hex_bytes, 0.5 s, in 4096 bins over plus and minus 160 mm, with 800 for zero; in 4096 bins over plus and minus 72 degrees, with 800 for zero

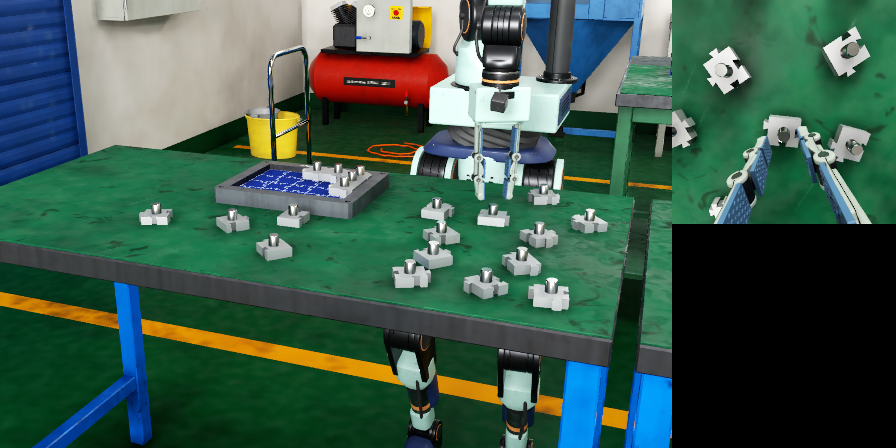R 281 412 1373, 0 100 -1, -100 0 -7, 37. Base. Camera 480, 0 33 94, 100 0 0

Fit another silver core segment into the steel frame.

8037F897D7FF8017FBCBE800800800
